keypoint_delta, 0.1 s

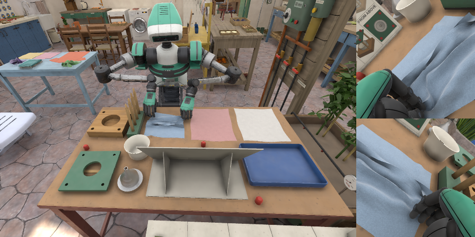R -183 670 884, 2 100 0, -17 0 -98, 36, tips 16 24 125, 22 73 127, 3 75 126, -13 77 122, -30 78 111. L 15 673 832, -4 100 0, 37 1 93, 0, tips 14 -42 124, 22 -51 126, 5 -50 125, -13 -47 122, -27 -49 109. Base. Camera 696, -2 63 77, 100 3 0

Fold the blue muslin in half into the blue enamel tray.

R500496495504501521497501480t500487499i498509499m500507499r501506499l502507498 L500493500502501504498501495t509451465i495531482m500514491r500500500l500499500 B500500500
